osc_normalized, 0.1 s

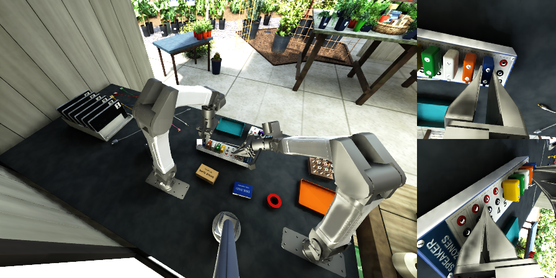R 308 63 43, -1 81 -59, 1 59 81, 0. L 304 223 58, 0 0 -100, -1 100 0, 13. Camera -91 30 639, 57 25 -79, 40 -92 0

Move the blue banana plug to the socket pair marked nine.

[0.000, 0.000, 0.000, 0.000, 0.000, 0.000, 1.00, -0.004, 0.001, 0.002, 0.000, 0.000, 0.000, 0.25]
